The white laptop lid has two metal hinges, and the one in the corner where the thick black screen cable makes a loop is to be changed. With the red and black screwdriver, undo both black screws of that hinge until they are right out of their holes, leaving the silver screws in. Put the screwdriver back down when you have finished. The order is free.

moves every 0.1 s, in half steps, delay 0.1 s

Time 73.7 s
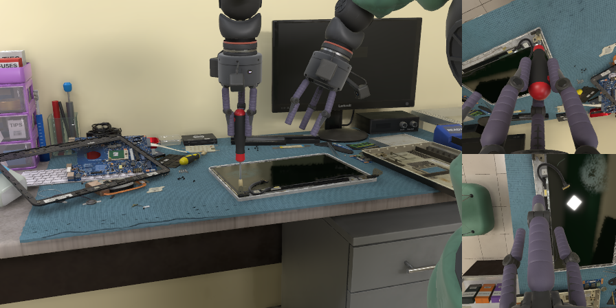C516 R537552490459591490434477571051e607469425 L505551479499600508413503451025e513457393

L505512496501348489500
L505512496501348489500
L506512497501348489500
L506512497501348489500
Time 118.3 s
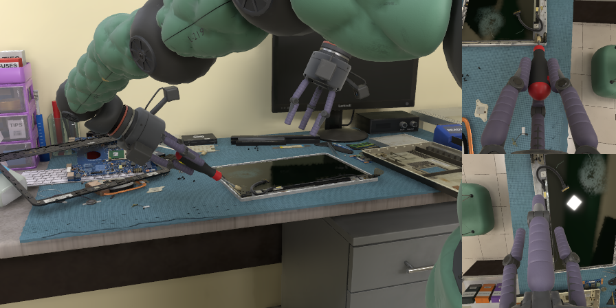C516 R537552490459591490434477571051e607469425 L481565472575558532557467425025e486503386

L507494499
L510496499
hold
L506490497
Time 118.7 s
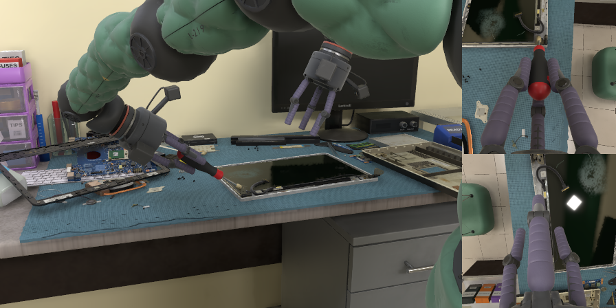C516 R537552490459591490434477571051e607469425 L482565473575557533558467425025e486502386

L500486496
L492478493
L487474491
L482478490
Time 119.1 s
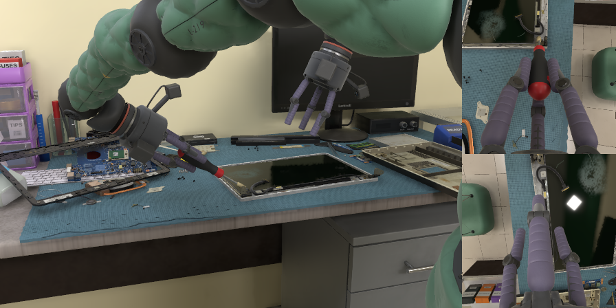C516 R537552490459591490434477571051e607469425 L482564473575557533557467425025e486501386

L485486490
L490492493
hold
hold
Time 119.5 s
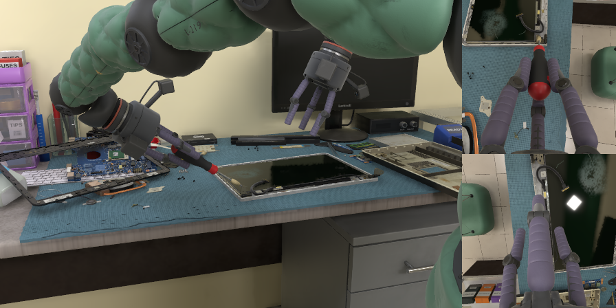C516 R537552490459591490434477571051e607469425 L479562472575557533557467425025e485501385

hold
hold
L505506498
L509514500
L511520501
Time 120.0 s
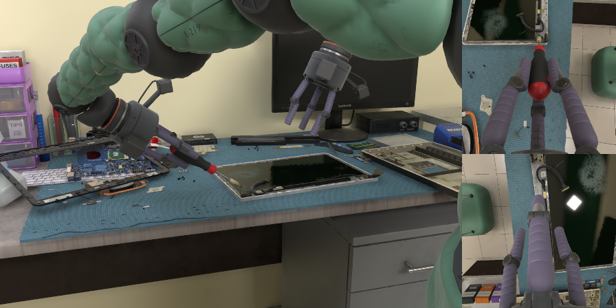C516 R537552490459591490434477571051e607469425 L479562472575557533557467425025e485501385

L512516502
L511508501
L510502499
hold
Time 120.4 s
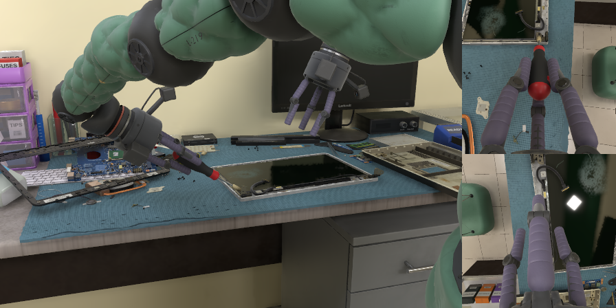C516 R537552490459591490434477571051e607469425 L480566473575557533557467425025e485504386

hold
L504496497
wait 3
L505496498
L507496499
L507494499
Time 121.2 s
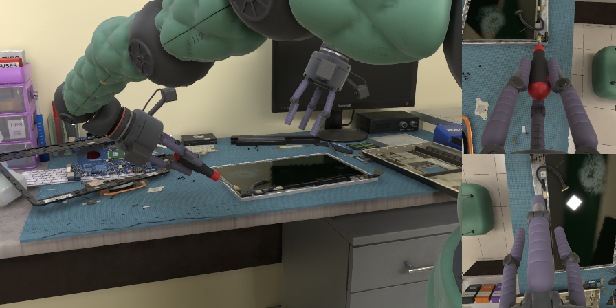C516 R537552490459591490434477571051e607469425 L480566473575557533557467425025e485504386

L508492498
hold
L508492498
hold
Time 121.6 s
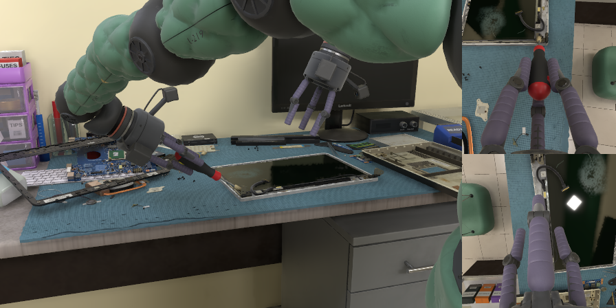C516 R537552490459591490434477571051e607469425 L481566473575557533558467425025e486503386

L510494499
L509494500
L510494499
L505492498
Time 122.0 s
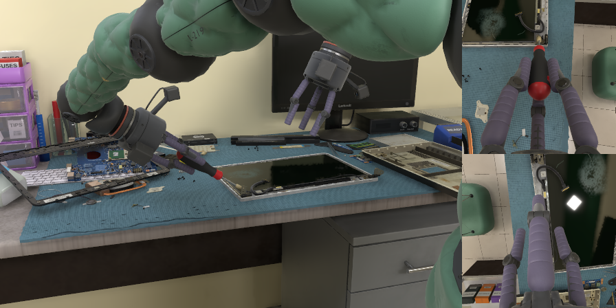C516 R537552490459591490434477571051e607469425 L482565473575557533557467425025e486502386

L500486496
L492480493
L485474490
L483478489
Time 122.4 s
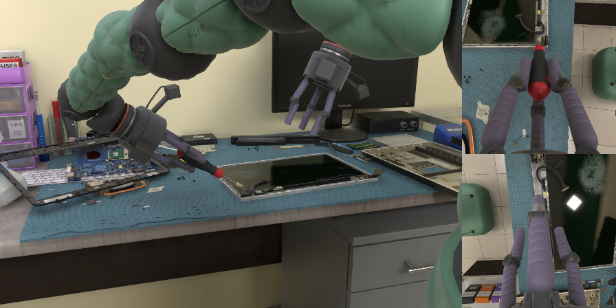C516 R537552490459591490434477571051e607469425 L481564473575557533557467425025e486501386

L485484490
L490492493
hold
hold
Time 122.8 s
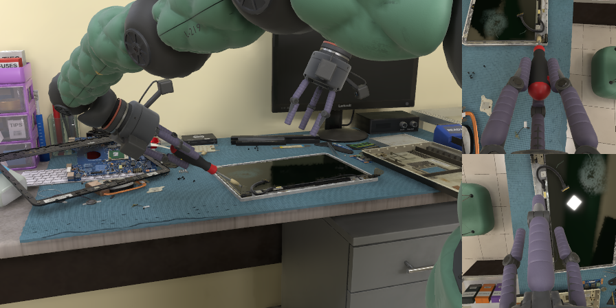C516 R537552490459591490434477571051e607469425 L478562472575557533557467425025e485501386

hold
hold
R521486486492510507493
R538478475481524515500 L506492497504504502500
R554472459465546527500 L514478499518518512500e512496502
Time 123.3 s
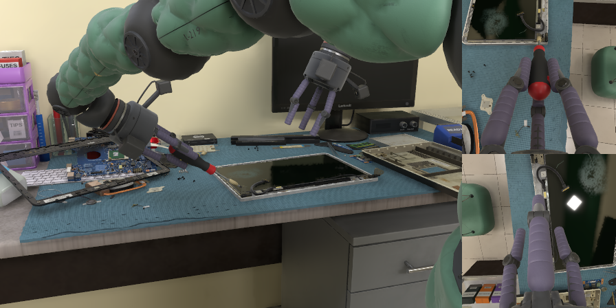C516 R537552490458590490435478572051e608468425 L478562472575557533557467425025e485502386

R556474451450560534500 L526462498537534524500e517474502
R535488456444562536500 L547450501556550535500
R513500468449552531500 L568448500567562541500
R499506481464534521500 L585452498567566541500
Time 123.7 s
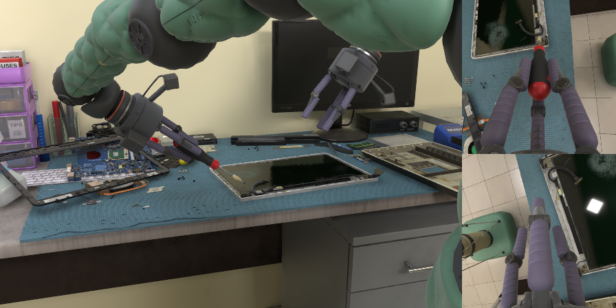C516 R545548483441579485461488591044e621460424 L481558472574560531548485414025e487497385

L594458499563564539500
L599464497558562536500
L603470499556560535500
L605476500555560532500e554460493
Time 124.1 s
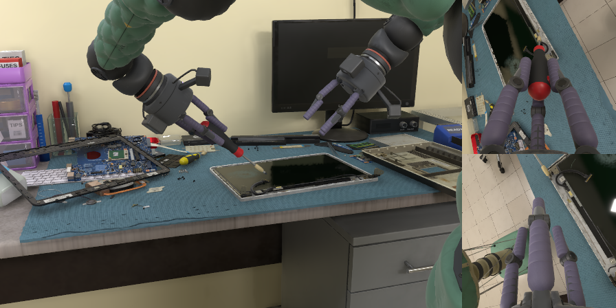C516 R545549481432571483475500597044e623462425 L495552473571565528514526404025e494484383

L605480500554562531500
L605482500554564531500
L604484502555568532500
L603490503561578535500
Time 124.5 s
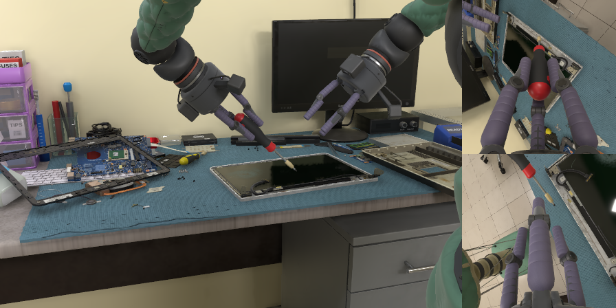C516 R545549481431571482475500597044e624462425 L511549473567570524476552418025e502477381

L596496504564584537500
L574500506562582533500
L549502506551570528500
L526502503533548518500
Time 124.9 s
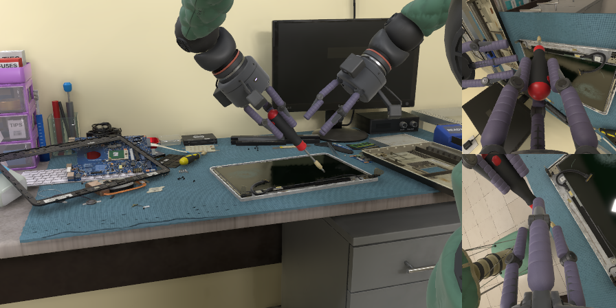C516 R545549481431571482475500597044e623462425 L526548474563575520436565458025e510473382

hold
L505498498
hold
hold
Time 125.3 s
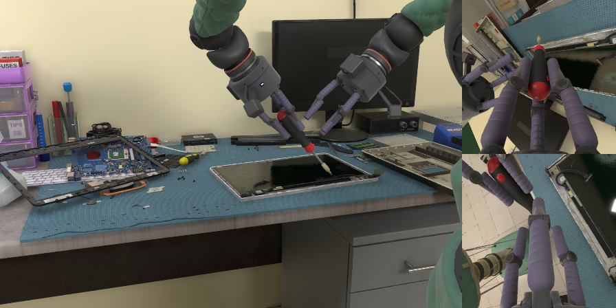C516 R545549481432571482475500597044e623462425 L529549475561577518425564482025e512473383

hold
hold
hold
L499498497
L498498499
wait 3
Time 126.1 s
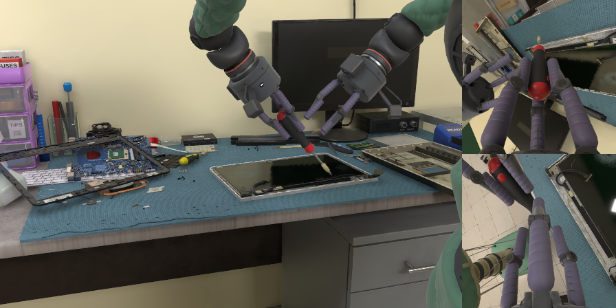C516 R545549481431571482475500597044e624462425 L529549475561577518425564482025e512473383

R491506495
R481516492
R468530487
R460536485
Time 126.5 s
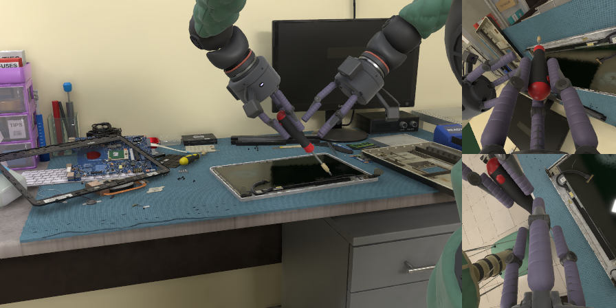C516 R543551481432571482475500597044e623463425 L529549475561577518425564482025e512473383

R460534485
R466526486e475522509
R480514491e484514509 Le503512504
hold
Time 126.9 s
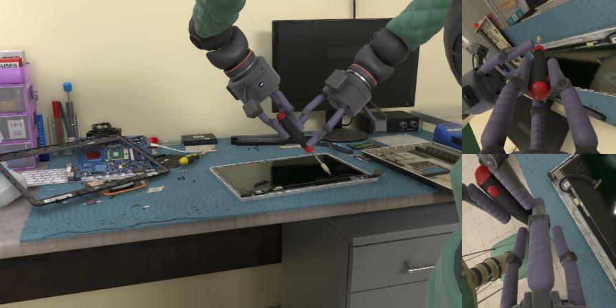C516 R537557479432571482475500597043e619467426 L529549475561577518425563482025e512473383

hold
L504496497
R500498496
R500498496500500500460
R499498497500500500460
R501498498500500500460
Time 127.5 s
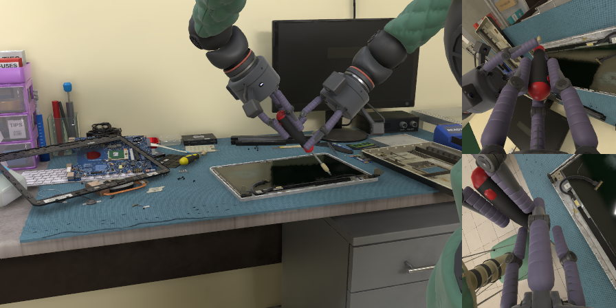C516 R536557479431571483475500597043e618467426 L529549475561577518425563482025e513474382

hold
R501496498500500500460
hold
hold
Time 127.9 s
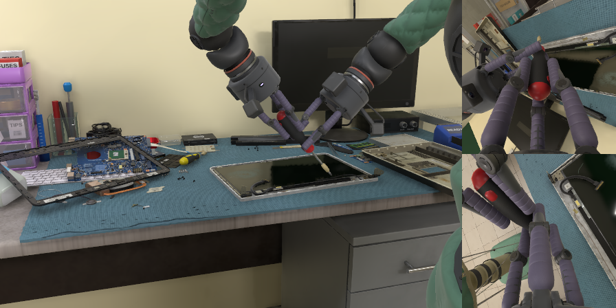C516 R536558479431571482475500597029e618467426 L529549475561577518425564482025e513474383

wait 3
L502496496503500499526
hold
hold
L502496496500500500500
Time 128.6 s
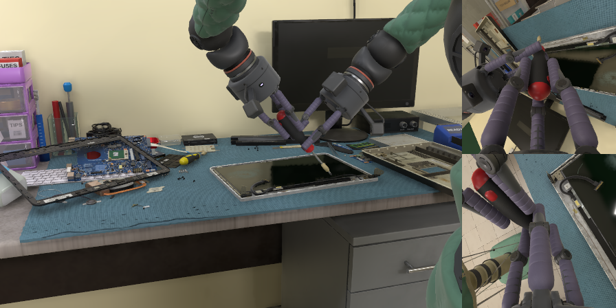C516 R536557479432571483475500597028e618467426 L529549475561577519425564482025e513474382

hold
hold
hold
hold
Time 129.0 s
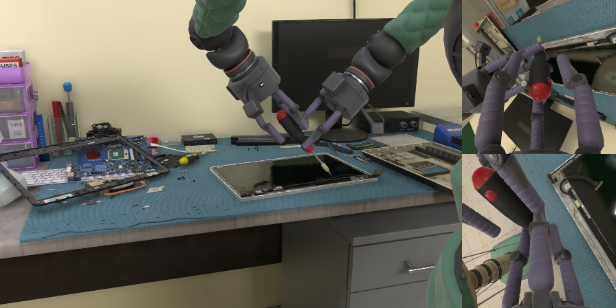C516 R536557479431571482475500597028e618467426 L529549475561577519425564482051e513474382

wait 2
L491484495
L472460489
L452436483
L442422480
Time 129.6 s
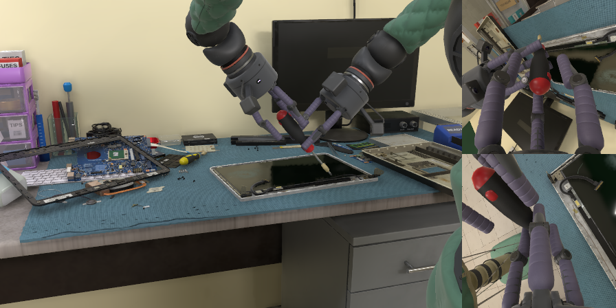C516 R536557479431571482475500597028e618467426 L527546474561577519425564482051e512473382

L439418478
L439418478
R503498499491510495500 L441414479500502500540
R504502497475530484500 L445412479500502500540
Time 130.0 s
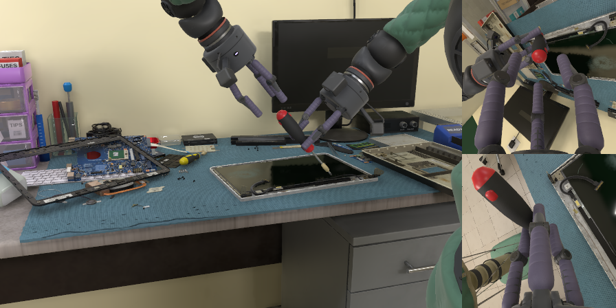C516 R536557479431571482476500597028e618467426 L517534471561577519425564482051e509467379

R504504497458554473500 L452410483500500500540
R504508497446572462500 L458414484500500500540
R504508497440584459500 L465422485500500500536e488486501
R504512497440592456500 L474444488e494500503
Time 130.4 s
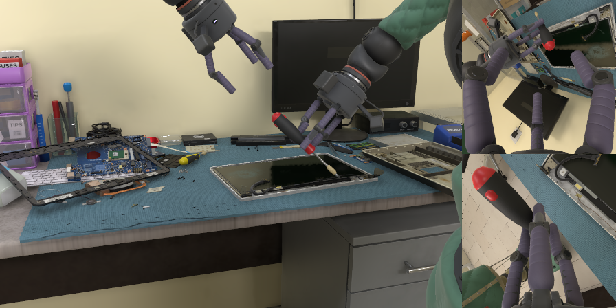C516 R536559479438577484506524597028e616466426 L509520469561577519425564483090e506462376

R504512497442598455500 Le496506507
R505514498445600454500
R505516498449604456500
R505516498455606457500
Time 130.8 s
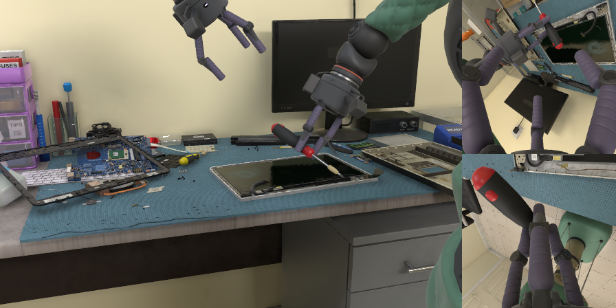C516 R537562478451586487560543568028e612464425 L506515468561577519425564483096e505461376

R506518497458608459500
R505518496465610460500
R505520496469612461500
R506522497473614462500
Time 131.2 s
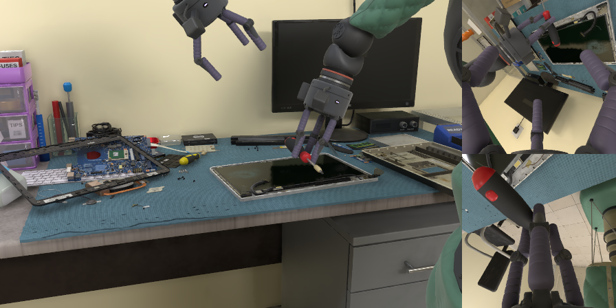C516 R537565478466594491593535511028e607465423 L506515468561577519425564483102e505461376

R506522497477616463500
R506524497481620464500
R505524498487622466500
R505526498491626466500
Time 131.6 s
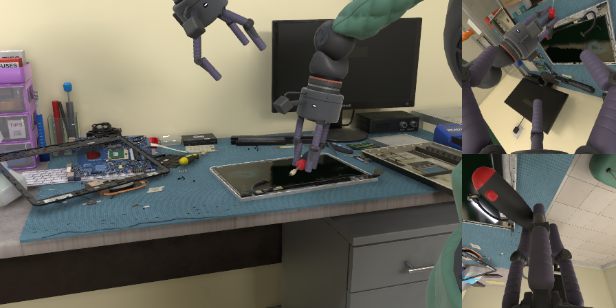C516 R538569478482598495585513449028e601467422 L506515468561577519425564483102e505461376

R506530497497622469500
R504536497500602475500
R504542497502574483500
R504546497500544491500
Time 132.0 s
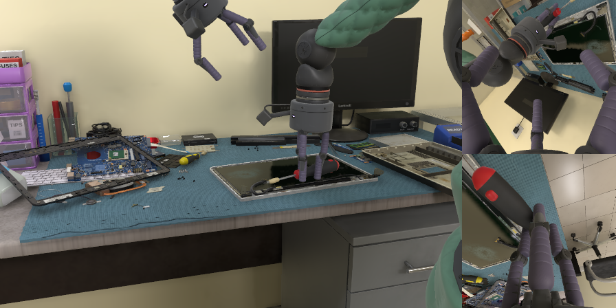C516 R538575478497600499539500408028e594473421 L506515468561577519425564483102e505461376

R504546497
R504540497501508498500
R504534497
R502524496
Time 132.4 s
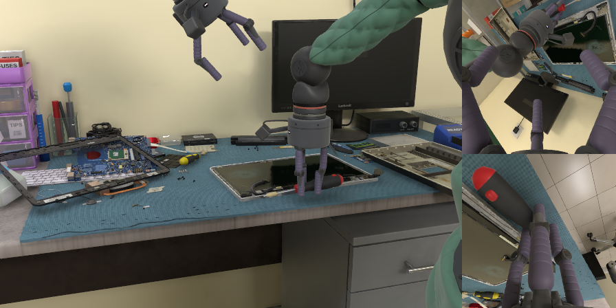C516 R538583478500600499526499404028e592479421 L506515468561577519425564483102e505461376

R501516498
hold
hold
hold
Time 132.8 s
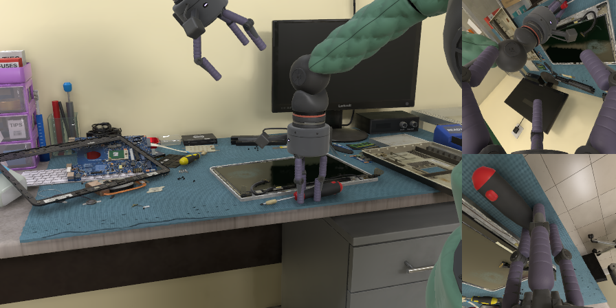C516 R538586478500600500526500404028e591482422 L506515468561577519425564483102e505461376

hold
hold
hold
hold
L505496498
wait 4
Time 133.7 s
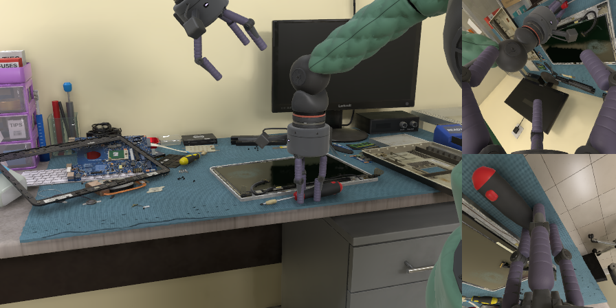C516 R538586478500600500526500404028e591482422 L506515468561577519425564483102e505461376

R504496497500500500528
hold
hold
R503496499
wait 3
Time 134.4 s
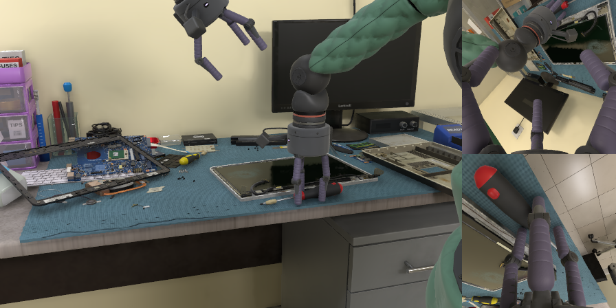C516 R538586478500600500526500404054e591482422 L506515468561577519425564483102e505461376

hold
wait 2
R502482496
R503454495
R504418488502500501540
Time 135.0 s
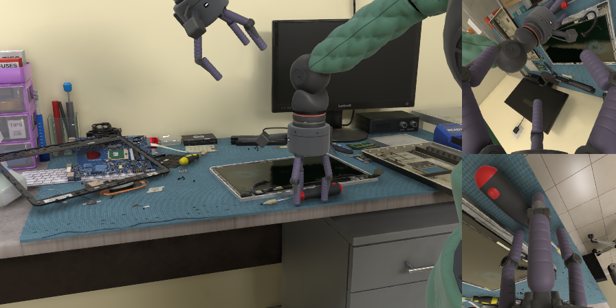C516 R538585478500600500526500404056e591481422 L506515468561577519425564483102e505461376

R507386479500500500540
R512372461500500500540
R517370443500500500540
R520386434500500500540
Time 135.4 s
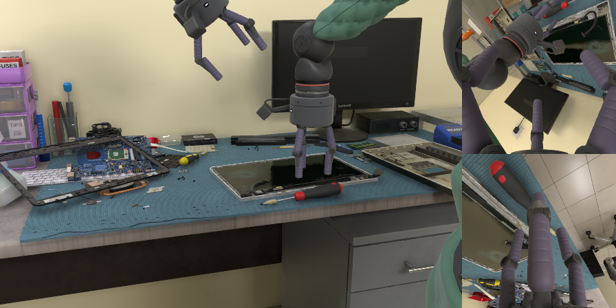C516 R539568474500600500526500404061e594469419 L506515468561577519425564483102e505461376

R521408432500500500534
R517438443
R511464463
hold
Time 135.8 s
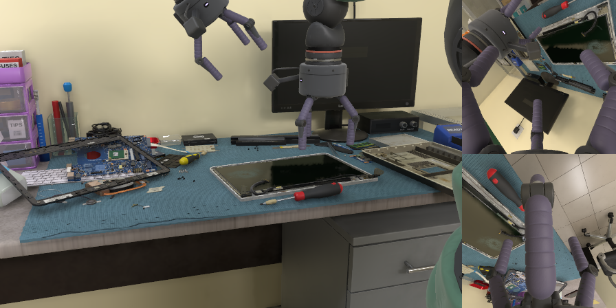C516 R542554464500600501526501404097e600452412 L507515468561577519425564483102e505461376

hold
hold
hold
hold
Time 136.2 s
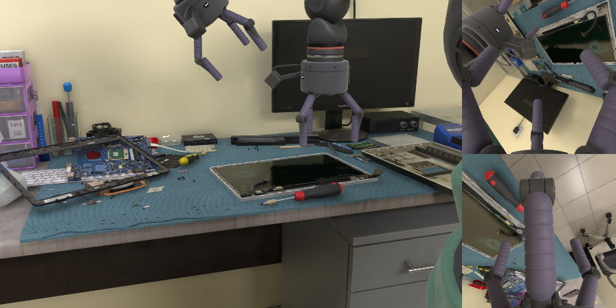C516 R542553463500600501526501404102e600450411 L506515468561577519425564483102e505461376

hold
hold
hold
hold
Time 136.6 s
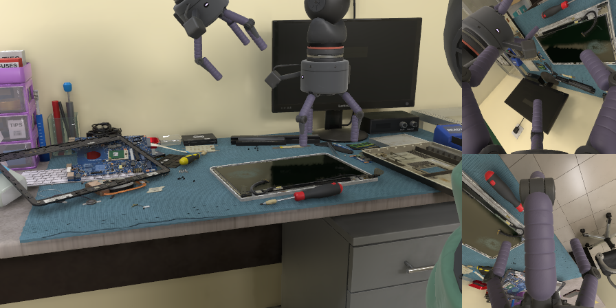C516 R542553463500600500526500404102e600450411 L507515468561577519425564483102e505461376

hold
hold
hold
hold
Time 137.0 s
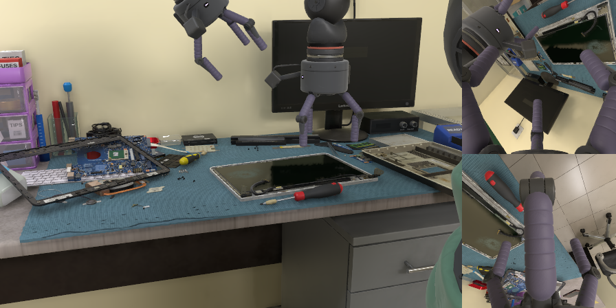C516 R542553463500600500526500404102e600450411 L507515468561577519425564483102e505461376

done
